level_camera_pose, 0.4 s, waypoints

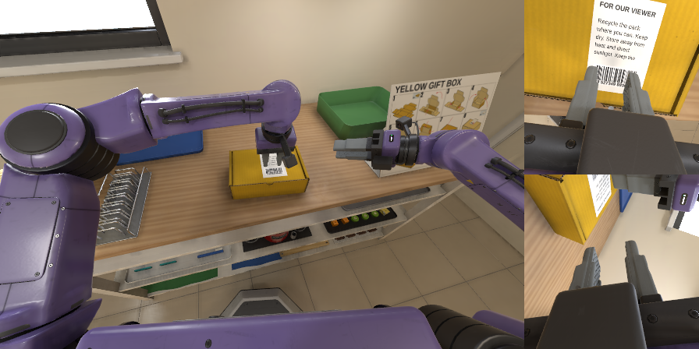R 208 317 349, -82 38 42, -49 -85 -19, 30. L 29 376 365, -2 98 21, 99 0 11, 30. Base. Head -3 50. Camera 496, 0 77 64, 100 0 0
R552579337418538542451415481030 L507594341498598521599500511030 B500500500 E500500

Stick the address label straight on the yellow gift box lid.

R552579337418538543451415482030 L485582339497598521599500512030
